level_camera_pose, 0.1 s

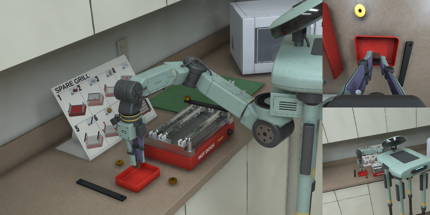R -144 808 1351, 0 100 0, -58 0 -81, 17. Base. Camera 894, -3 42 91, 100 7 0
R464702588500600500442500419017 B500500500

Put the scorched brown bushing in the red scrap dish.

R464703588500600500442500419000
